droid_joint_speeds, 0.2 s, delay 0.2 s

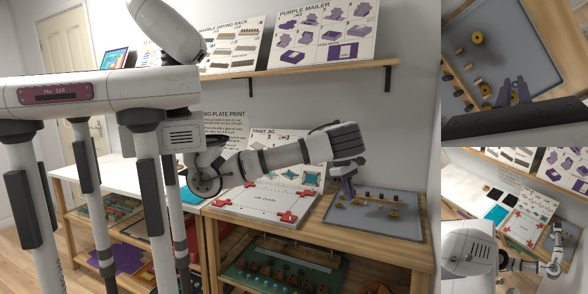R joints 21 105 -101 96 -89 87 -51, 758 179 875, 16 -23 -96, -82 -57 0, 15. Torso joints 591. Base. Camera 238 -739 1326, 5 97 -23, 99 -7 -7

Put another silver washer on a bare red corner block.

[-0.10, 0.06, 0.08, 0.48, 0.27, 0.10, 1.12, 0.88, 0.000, 0.000, 0.000, 0.00]
